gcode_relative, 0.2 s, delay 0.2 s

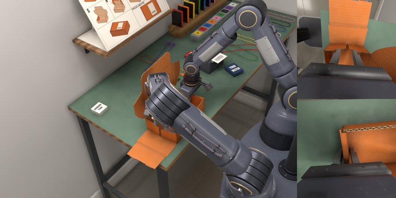R 472 -138 18, 7 0 -100, -1 100 0, 24. L 467 88 78, 1 0 -100, 100 1 1, 39. Base. Camera -90 802 1054, 48 -56 -68, -80 -59 -8

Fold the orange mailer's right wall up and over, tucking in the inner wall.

T1 G91 G1 X-0.3 Y0.4 Z32.5
T2 G91 G1 X-0.3 Y0.0 Z0.2 A0.0 B0.0 C0.0 S40.0
